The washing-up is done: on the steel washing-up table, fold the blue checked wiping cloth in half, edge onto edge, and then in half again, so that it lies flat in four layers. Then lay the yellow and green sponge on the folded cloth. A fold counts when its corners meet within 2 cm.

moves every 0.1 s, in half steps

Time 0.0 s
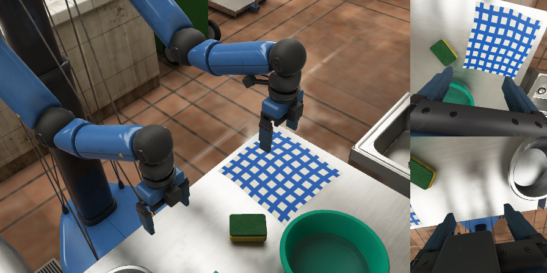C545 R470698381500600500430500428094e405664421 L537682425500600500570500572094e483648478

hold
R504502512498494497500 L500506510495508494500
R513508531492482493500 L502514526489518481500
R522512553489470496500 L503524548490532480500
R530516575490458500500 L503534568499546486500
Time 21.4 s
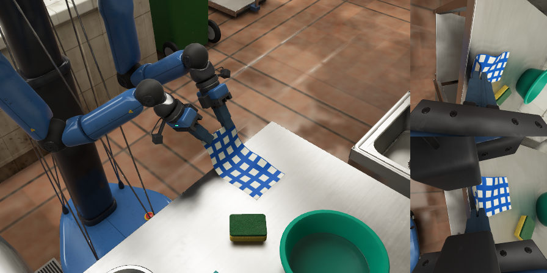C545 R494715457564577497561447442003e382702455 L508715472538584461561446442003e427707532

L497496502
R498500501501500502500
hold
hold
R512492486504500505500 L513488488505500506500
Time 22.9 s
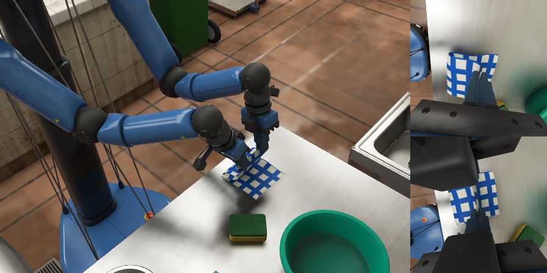C545 R518719435538590522570487430003e417680440 L532718449510599487570484430003e467694502

R530548473512500513500 L527546473515500517500
R521548482509500508500 L520546480511500512500
R515544487505502504500 L515544487506500505500
R507538492502502503500 L510540493
R504530495501500502511 L505534496500500500511
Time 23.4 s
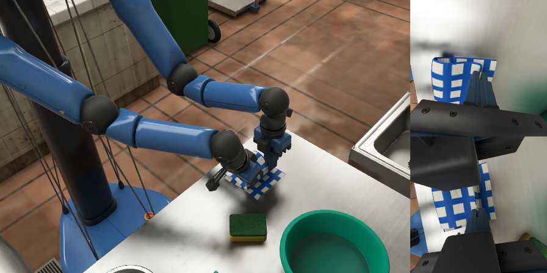C545 R523731430532591527570497429003e427666434 L537731444502600495570495429003e474687495

R502518499 L503518498
hold
hold
hold
L498502501
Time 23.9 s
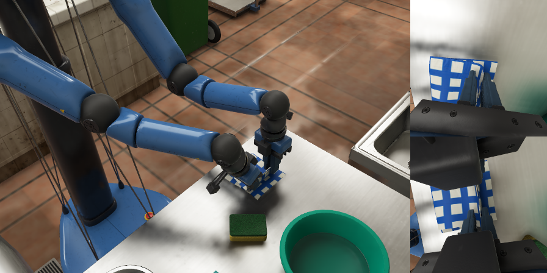C545 R523732430532591528571497429014e428665434 L538732444502600495570495429014e474687495

R502498499500500500521 L500500500500500500521
R508496491 L507494492
R514492485500500500522 L512490486500500500522
R514482485 L514482485
R511478487 L512478489
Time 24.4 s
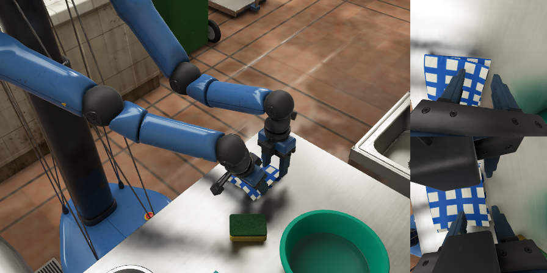C545 R526730428532591528571497429050e432657432 L540730442502600495570495429050e476684493

R505484494 L506484495
L500494500
hold
R501498502 L500498500
hold
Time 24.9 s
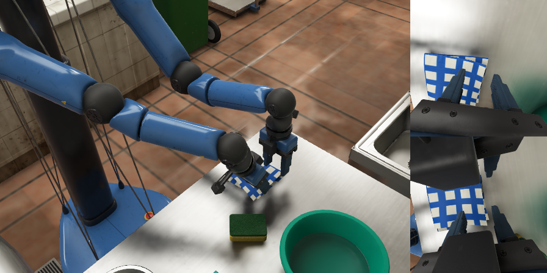C545 R527728427532591528571497429050e433655431 L541728441502600495570495429050e477683492

hold
R500482500500500500510 L501476519500500500504
R498464497500502500515 L504452542499500498506
R495470486498512501500 L505446568495500494500
R491486472500522503524 L505452588491500487508
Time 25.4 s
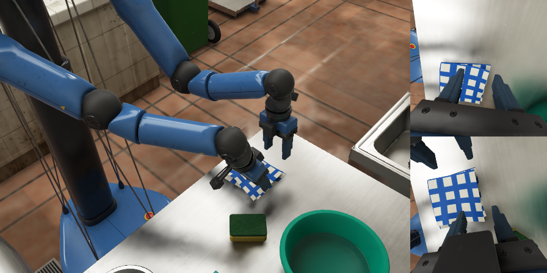C545 R526723424533591525566497425050e431660431 L542719452506599492570490429058e477686497

R488490454501536504500 L509458603487500482500
R487488438499548506536 L509464610486500481500
R480488423500556507500 L509468610487500479500
R480490415500560507514 L508468606489500478500
R481506420499556506500 L508472591491500482500
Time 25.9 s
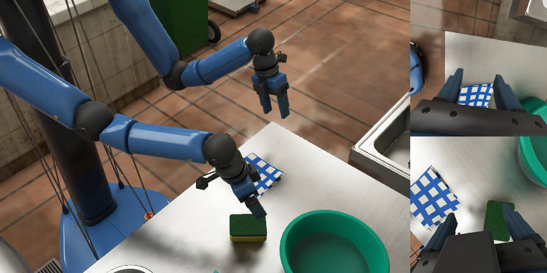C545 R522720407536593510527499404090e426666428 L544709479524595480566470432058e468697515

R483520433499546506500 L506476575495500486500
R487524452501532504500 L506484555497500492500
R494520468500520503500 L504490536
R498512484498510501500 L503494520
R499502496 L502498506502500499500
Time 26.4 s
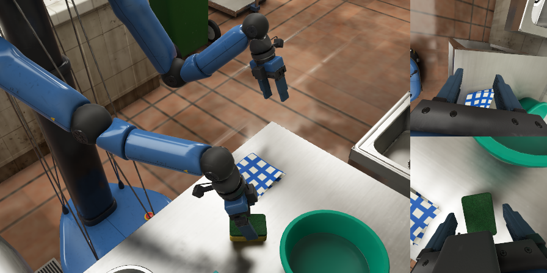C545 R519725395534594499499500400090e425665425 L546705493530593477564463433058e466699521

hold
hold
hold
hold
R494518502500502500500
R488536504500504500490
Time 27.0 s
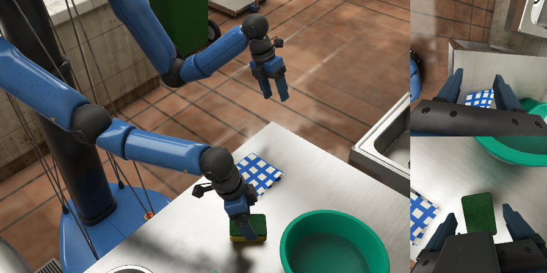C545 R519727395534594499499499400090e425666425 L546705492530593478564463433058e466699521

R491544504
R497542502
R498526501
hold
hold
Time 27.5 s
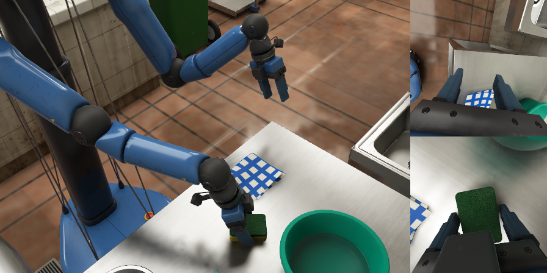C545 R518735396534594499498499400080e424667425 L546705492530593478564463433058e466699521

R500500500500500500470
hold
hold
hold
R498496501
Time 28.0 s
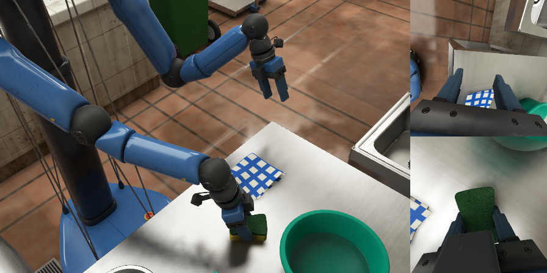C545 R518735395534594499498499400051e424666425 L546705492530593478564463433058e466699521

R500484503
R500470507
R502460509
R502460509
R500476507
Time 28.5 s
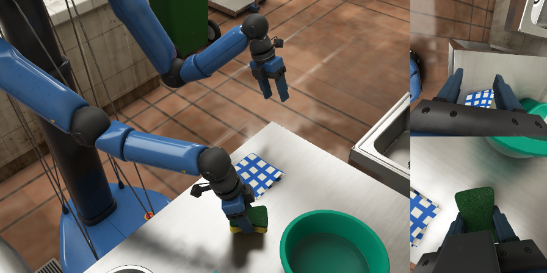C545 R518727397534594499498499400051e423669426 L546705492530593478564463433058e466699521

hold
R500500500
hold
R500498503
R505492526
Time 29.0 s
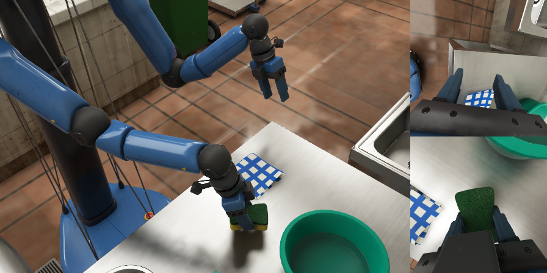C545 R518727398534594499498499400051e423669427 L546705492530593478564463433058e466699521

R509488553
R512486581
R516486600
R519492610
R519498610
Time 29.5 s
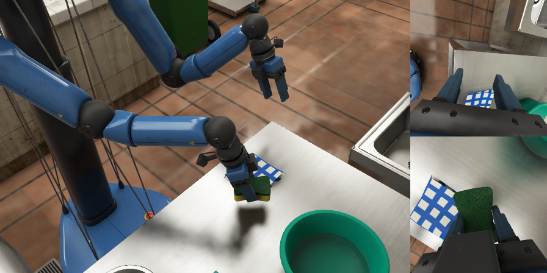C545 R522724421534594498498499400051e424672438 L546705493530593478564463433058e466699521

R516506600
R514514584
R509524560
R506532538
R503534520
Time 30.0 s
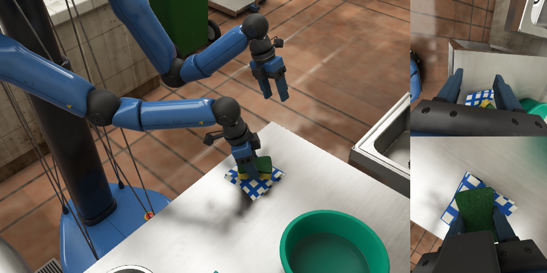C545 R525729441534594498498499400051e426672448 L546705493530593478564463433058e466699521

R502530509500500500519
R501518504
hold
hold
hold
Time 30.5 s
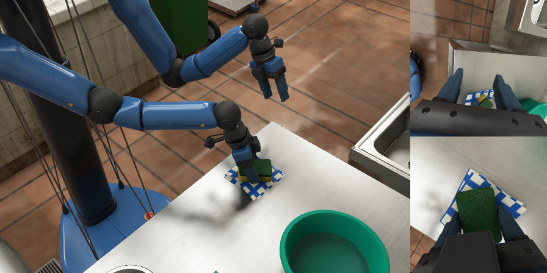C545 R526733443534594498498499400070e426671448 L546705492530593478564463433058e466699521

hold
hold
hold
R499480498502500499504
R497456500500500500510
R486438498500500500500
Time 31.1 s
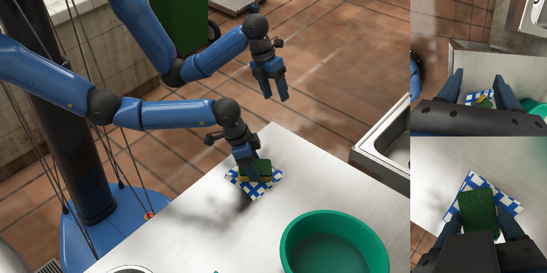C545 R526730442535594499498500400070e426672448 L546705492530593478564463433058e466699521

R469428495
R441436487
R417450482
R414460481
R424466484
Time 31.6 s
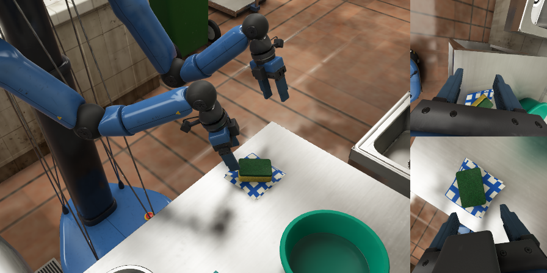C545 R509712439535594499498500400080e414684447 L546705492530593478564463433058e466699521

R441474487
R458482491
R478492497
hold
R500500500
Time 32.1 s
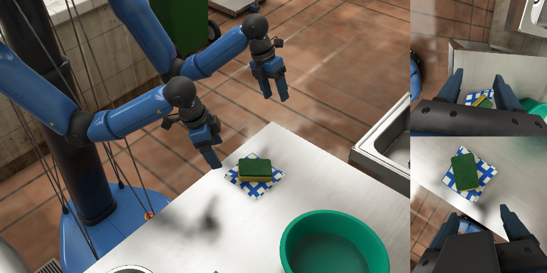C545 R499708437535594499498500400080e408689446 L546705492530593478564463433058e466699521

hold
hold
hold
hold
hold
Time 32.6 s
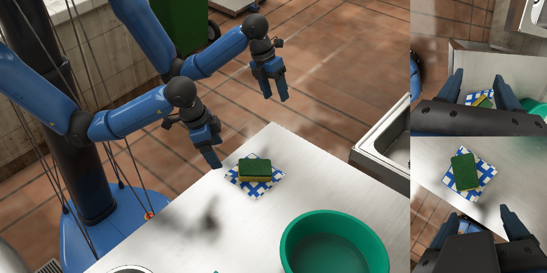C545 R499708437534594499498500400080e408689446 L546705492530593478564463433058e466699521

hold
hold
hold
hold
hold
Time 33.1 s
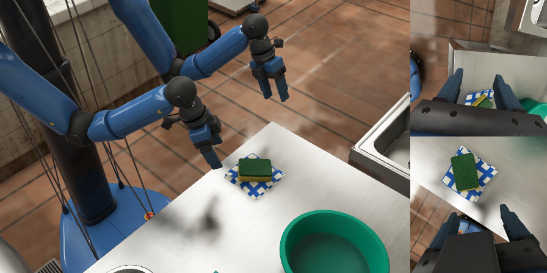C545 R499708437534594499498500400080e408689446 L546705492530593478564463433058e466699521

done
